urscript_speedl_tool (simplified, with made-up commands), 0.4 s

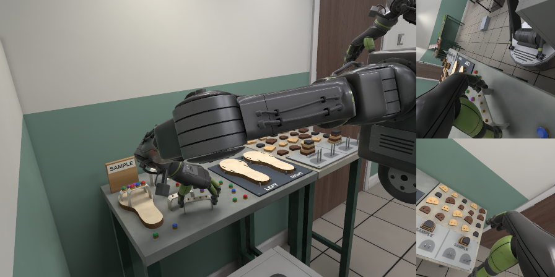R 568 74 1016, 0 100 0, -44 0 90, 96, tips 15 -12 123, 21 106 124, 4 106 125, -13 107 122, -28 104 102. L -58 395 653, -7 93 36, -99 0 -17, 78, tips 15 0 125, 24 -93 126, 6 -92 125, -10 -40 63, -21 -39 57. Camera 424, -2 30 95, 100 7 0

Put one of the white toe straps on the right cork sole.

right: speedl(in_tool([0.000, 0.000, 0.000, 0.00, 0.00, 0.00]), a=5)
right: rq_move(0)
right: set_thumb([0.000, 0.000, 0.000])
right: set_index([0.000, 0.000, 0.000])
right: set_middle([0.000, 0.000, 0.000])
right: set_ring([0.000, 0.000, 0.000])
right: set_little([0.000, 0.000, 0.000])
left: speedl(in_tool([-0.092, -0.054, -0.075, -0.04, -0.01, -0.07]), a=5)
left: rq_move(89)
left: set_thumb([0.000, 0.000, 0.000])
left: set_index([0.001, 0.006, -0.003])
left: set_middle([-0.001, 0.005, -0.002])
left: set_ring([0.000, -0.001, -0.011])
left: set_little([-0.001, -0.002, -0.008])
